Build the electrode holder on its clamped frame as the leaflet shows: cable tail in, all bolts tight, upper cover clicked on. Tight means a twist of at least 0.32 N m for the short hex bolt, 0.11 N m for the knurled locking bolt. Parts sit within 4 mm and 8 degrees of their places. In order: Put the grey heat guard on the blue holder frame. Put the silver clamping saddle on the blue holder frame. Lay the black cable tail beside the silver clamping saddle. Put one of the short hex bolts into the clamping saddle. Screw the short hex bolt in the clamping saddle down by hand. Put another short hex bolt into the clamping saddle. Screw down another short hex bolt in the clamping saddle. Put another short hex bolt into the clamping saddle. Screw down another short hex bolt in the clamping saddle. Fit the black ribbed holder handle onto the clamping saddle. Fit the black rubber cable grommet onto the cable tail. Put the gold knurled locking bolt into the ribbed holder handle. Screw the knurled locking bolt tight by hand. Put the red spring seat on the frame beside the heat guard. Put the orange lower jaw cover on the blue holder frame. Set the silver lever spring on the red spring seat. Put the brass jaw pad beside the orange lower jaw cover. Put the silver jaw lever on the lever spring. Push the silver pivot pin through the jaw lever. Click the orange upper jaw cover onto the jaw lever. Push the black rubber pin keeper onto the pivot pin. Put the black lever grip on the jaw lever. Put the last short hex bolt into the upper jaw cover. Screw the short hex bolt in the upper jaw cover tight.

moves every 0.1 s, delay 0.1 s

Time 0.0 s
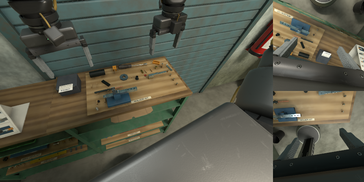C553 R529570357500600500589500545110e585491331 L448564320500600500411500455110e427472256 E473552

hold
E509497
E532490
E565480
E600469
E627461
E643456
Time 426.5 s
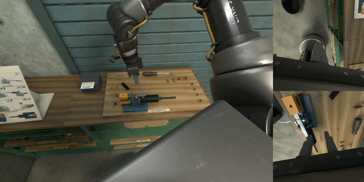C552 R503607353516599501493500600032e539505349 L375605270500600500537500593000e352520215 E470552

R522494516499501513500
R510497508
R503499502500500502500
R499499500
hold
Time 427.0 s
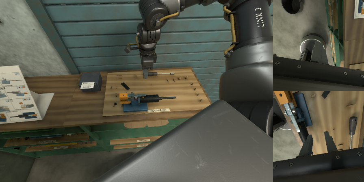C552 R511605358500600500494500600032e568511353 L375605270500600500537500593000e352520215 E470552

hold
hold
B500500499
B500500489
B500500472
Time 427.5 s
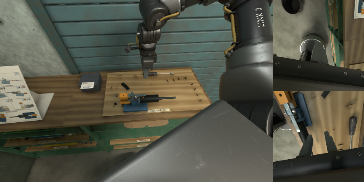C552 R511605358500600500494500600032e568511352 L375605270500600500537500593000e352520215 E470552

L501500501 B500500453
R504501501 B500500442
L503499503 B500500440
B500500449
L499500499 B500500465
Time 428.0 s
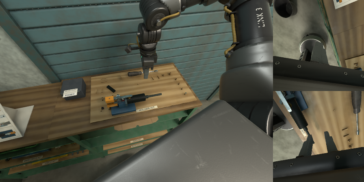C552 R512606358500600500494500600032e565511353 L375605270500600500537500593000e352520212 E470552

B500500484
R496499499 L498501496
hold
hold
L500499501
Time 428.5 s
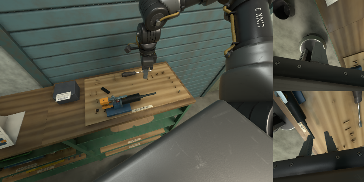C552 R511605359500600500494500600032e568511353 L375605270500600500537500593000e352520216 E470552

hold
hold
hold
L500501501500501500500
L506503506501507499500
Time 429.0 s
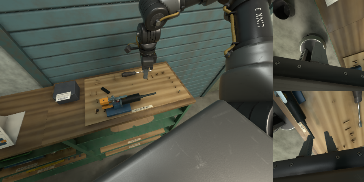C552 R511605359500600500494500600032e568511353 L375605270500600500537500593000e352520216 E470552

L513506512503514498500
L521510520505523496500
L527513525507530495521
L531515529508534494500
L532515530508536494500e503509525
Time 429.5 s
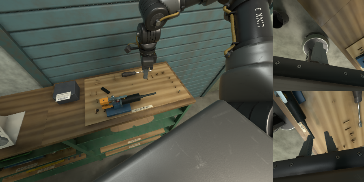C552 R511605359500600500494500600032e568511352 L384609278507600506566491574000e352522221 E470552

L533515530508536494500e504509527
L533515530508537494500e505510528
L533515529509536494500e505512527
L532515529509536494500
L533515529511535495500
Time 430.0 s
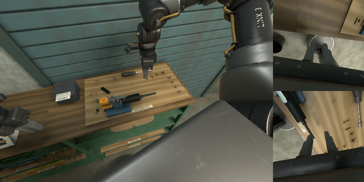C552 R511605358500600500494500600032e568511352 L400617293522597510595476520021e354527234 E470552

L533515530512535496500
L532515530515534497500
L532514530516533497500
L532515530518533497500
L531514530518532497500e510517523
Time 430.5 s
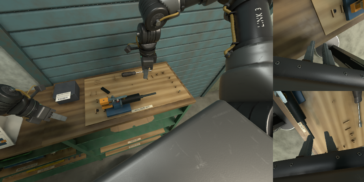C552 R511605359500600500494500600032e568511352 L418625309537592515584474452021e360537251 E470552

L532515530518532497500e512516524
L532514529518532497500e515516525
L531515528518532497500e515518524
L529513526517530497500e517516524
L523510521514524497500
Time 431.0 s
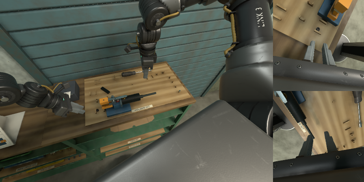C552 R511605359500600500494500600032e568511352 L432632322550585518548490413021e365543261 E470552

L516507514510516498500
L508504507505509499500
L503501502502503500500
hold
hold
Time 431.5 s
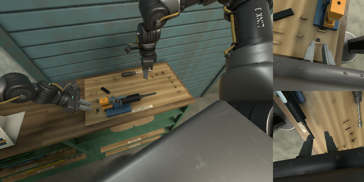C552 R511605359500600500494500600032e568511352 L438635327555582516528500404021e370547268 E470552

hold
L506509502
L512518503
L516524504
L515523505
L513519504
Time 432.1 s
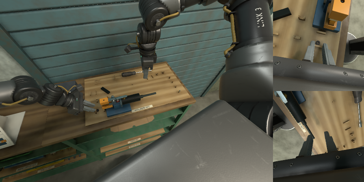C552 R511605359500600500494500600032e568511352 L443641328555582516529500404021e374554272 E470552

L508513502
L504505501
L501502500
hold
L500500500500500500487
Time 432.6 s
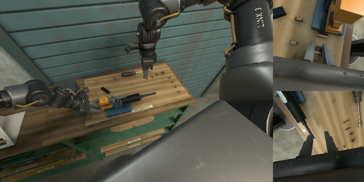C552 R511605359500600500494500600032e568511352 L446646329555582517529500404021e376556273 E470552

hold
hold
hold
hold
L500500499500500500497
L500500499500500500497
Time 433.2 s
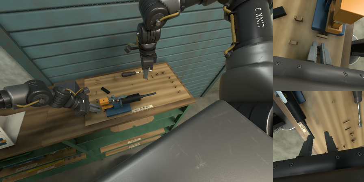C552 R511605359500600500494500600032e568511352 L446646329555582517529500404010e376556273 E470552

L499500500500500500497
hold
hold
R504491500 L500491500
R509481500 L501483497
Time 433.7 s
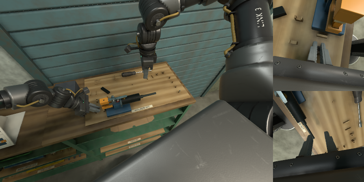C552 R511605358500600500494500600032e568511352 L446646329555582516529500404009e376556273 E470552

R517466499 L506481487
R522456498 L513487472
R525448498e529475477 L520494459
R526446499e528474474 L523498452
R526447499e523471471 L525500451
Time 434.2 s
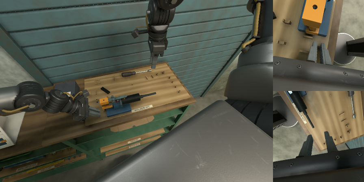C552 R521586358499600501494499600032e578503345 L451640318555582517529500404009e372552270 E470552

R524451499e518472470 L524500457
R518462500e511478476 L522500469
R512475500 L517500482
R506487501 L510500492
R502496501
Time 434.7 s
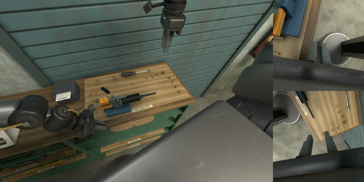C552 R530566358499600500494500600032e587492334 L461639302555582517529500404009e371554269 E470552

hold
hold
hold
B500500503
B500500511
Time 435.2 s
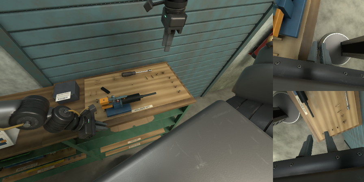C552 R530566358500600500494500600032e588492333 L462639301555582517529500404009e371555269 E470552

B500500523
L499500499 B500500536
R497499499 B500500548
L498500499 B500500558
B500500567
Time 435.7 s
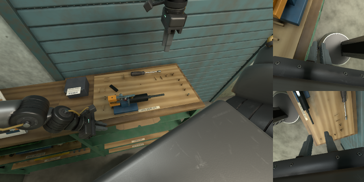C552 R530566358500600500494500600032e587492333 L462639301555582516529500404009e371555269 E470552

R499500500 B500500574
B500500579
L499500499 B500500582
B500500583
B500500581
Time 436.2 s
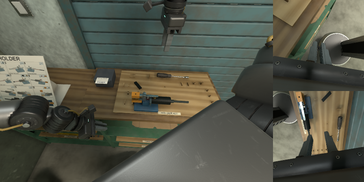C552 R530566358500600500494500600032e590492330 L461640301555582517529500404009e373555272 E470552

B500500578
B500500574
B500500567
B500500557
B500500548
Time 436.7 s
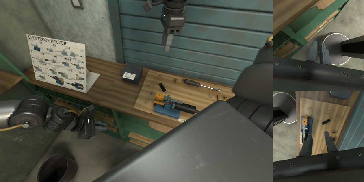C552 R530566358500600500494500600032e590492331 L461640301555582517529500404009e372555271 E470552

L502499500 B500500535
R502500500 B500500523
hold
R503500500 L501500501 B495500494
B486500475
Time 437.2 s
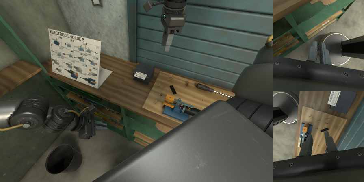C552 R530566358500600500494500600032e587492333 L462639301555582517529500404009e371555269 E470552

R503499498500500500500 B476501456
R505498496 L504498497 B468502441
R506498496 B463502434
B462502435
L499500500 B467502442
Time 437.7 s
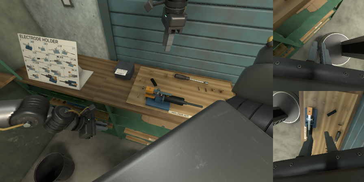C552 R531566358500600500494500600032e587492333 L462639301555582517529500404009e370555269 E470552

R496500500 B474501454
L497501501 B485501474
R496501502
R495501503 L497501501
hold
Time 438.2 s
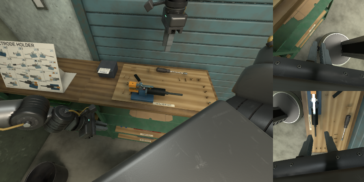C552 R530566358500600500494500600032e587492333 L462639301555582517529500404009e371555270 E470552

hold
hold
hold
L500500500
hold
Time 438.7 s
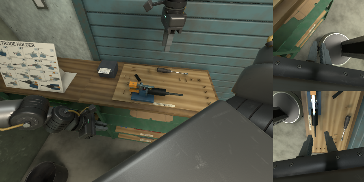C552 R530566358500600500494500600032e587492333 L462639301555582517529500404009e371555269 E470552

hold
hold
R500502499500493500500 L503499502497494498500
R498506500500484500500 L506498505493486495500
R495510501500474500500 L510497509488477492500
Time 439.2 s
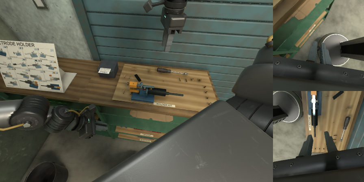C552 R530567358500600500484500599032e587492334 L463639302556581518537495407009e371556269 E470552

R493512502500467500468 L512496511485472490500
R493514502500462500500e494502505 L514495512483468489500
R494514502500461500500e494501504 L514495512483467488500
R494514501500461500500e494502504 L514495513483466488500
R494514501500462500500e494504505 L514495513483466488500
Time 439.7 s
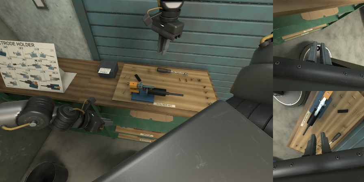C552 R527573359500600500435500576007e585493335 L469637307559577525571466438009e372560270 E470552

R493514502500462500500e494504506 L514495513483467488500
R493514502500462500500e494503506 L514495513483468487500
R494514501500461500500e494503506 L513496512482469485500
R494514501500461500500 L513495512482469483500
R493513501500461500500e496511510 L513495512483470482500
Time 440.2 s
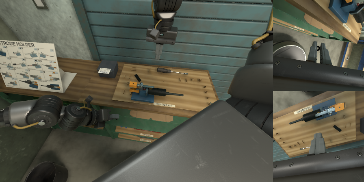C552 R524580360500600500402500519000e581495338 L475635314559573535578438497009e376566272 E470552

R493514502500461500500e496513511 L514495513483470482500
R494514502500462501500e495510509 L514495513482470482500
R494514502500461501500 L514495513482470482500
R494514501500462500500e494509509 L514495512482471482500e510511505
R493514501500462500500e494513511 L513495512482471481500e510512505
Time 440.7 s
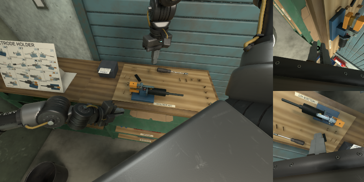C552 R521587361500600500412500453000e578499343 L482633320560567545543426552009e379574273 E470552

R493514502500462500500 L513494513483472479500e509514503
R493514502500461500500 L513495512483473478500e509520500
R494514502500461500500 L513496512482474477500e509521499
R493513501500462501500e494510508 L513495512482474477500
R494514501500461501500e496515510 L514495512482474476500
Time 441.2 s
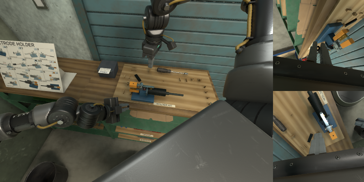C552 R517595362500600500466500406000e574505348 L490630327560559554479447582009e386584275 E470552

R494514502500462500500e495513509 L514495512483474477500
R494514502500461500500e492508506 L513495513483475476500
R493514501500461500500e491505504 L513495512483475475500
R493514501500461500500e493509506 L512495511483476474500
R493514501500462500500e494515509 L513494511483477473500
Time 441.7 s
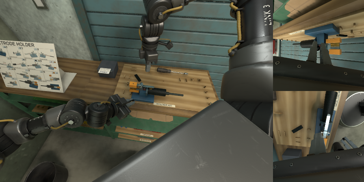C552 R514602362500600500526499403000e571508350 L496628333558553562434486574009e391592274 E470552

R493513502500462501500 L514494513483479473500
R494514502500461500500 L514495513483479472500
R494514502500461500500 L514495512484479472500
R493514501500461500500 L512495511484479471500
R493513501500462501500e495514506 L512495511485480472500e524527490
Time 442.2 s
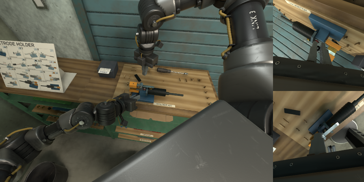C552 R510609363500600500584500446000e566515354 L503625339557544570419546537009e402609270 E470552

R494513501500464500500 L511495512486481475500
R496514501500473500500 L510497515490486482500
R497514501501483500500 L507498517494492490500
R498515500500492500500 L503499511498497496500
R499517500500497500500
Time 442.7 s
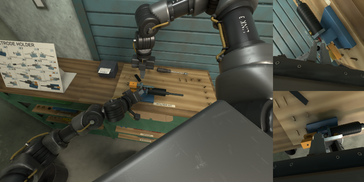C552 R508616364500600500599500484000e563520357 L507623346553541574430570512009e412616268 E470552

R500520500 L500500500
R500520499 L500499500500500500500
R500513500
R500505500
L500500499
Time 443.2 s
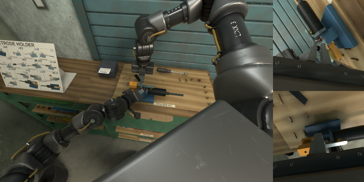C552 R508624364500600500599500484000e562525358 L507623346553541574430571511009e412616268 E470552

hold
hold
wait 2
R500500498
R499500496
R499500495
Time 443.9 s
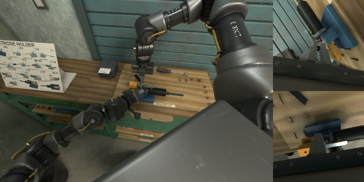C552 R508624364500600500599500484000e562525358 L507623346553541574430571512009e412616268 E470552

R499500496
R499501496500500501500
R499501496
R500500497
R500500500
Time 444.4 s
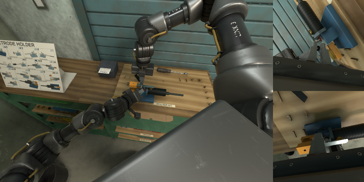C552 R508624362499600500599501484000e562525358 L507623346553541574430571512009e412616268 E470552

hold
hold
hold
hold
hold
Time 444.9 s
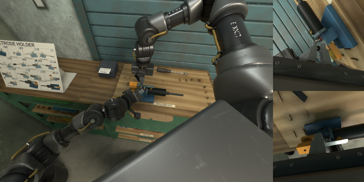C552 R508624362499600500599501484000e562525359 L507623346553541574430571512009e412616268 E470552

R500499499 L500499503
L501499505
L501499505
hold
hold
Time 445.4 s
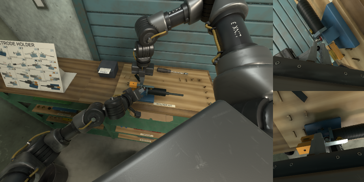C552 R508624362499600500599501484000e562525358 L508623348553540574430571512009e412615269 E470552

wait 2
L500500500
L500500502
L500500503
L500500504
R500500499 L500500504
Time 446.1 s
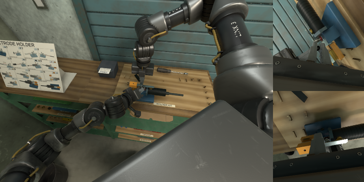C552 R508624362499600500599501484000e562525359 L508623348553541574430571512009e413615269 E470552

R500500499 L500500499
hold
L500500499
hold
hold
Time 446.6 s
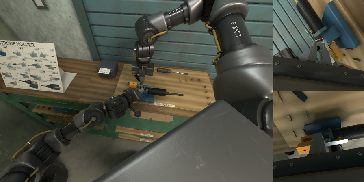C552 R508624362499600500599501484000e562525359 L508623348553541574430571512009e413615269 E470552

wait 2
L500500501
hold
R500500500500500499500 L500500503
L500500504
R499500499 L500500505
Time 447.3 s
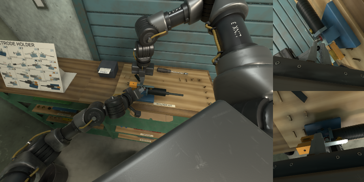C552 R508624362500600500599500484000e562525359 L508623349553541574430571512009e413615270 E470552

L500500505
R500500500500500500500 L500500500
hold
hold
hold
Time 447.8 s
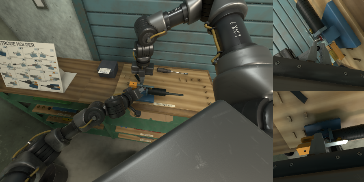C552 R508624363500600501599500484000e561525359 L508623349553541574430571512009e413615269 E470552

hold
hold
R500500499
R500500498499500500500 L500499500
R499500497
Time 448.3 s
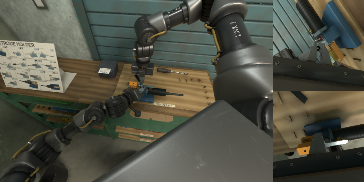C552 R508624362500600500599500484000e562525359 L508623349553541574430571512009e413615269 E470552

L499499501
hold
hold
L500499501
L501499501
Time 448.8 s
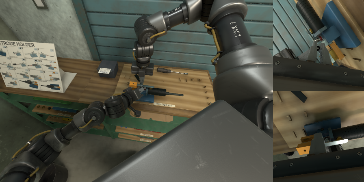C552 R508624362500600500599500484000e561525359 L508623349553541574430571512009e413615269 E470552

hold
L501500502
L500501502
hold
L499500501
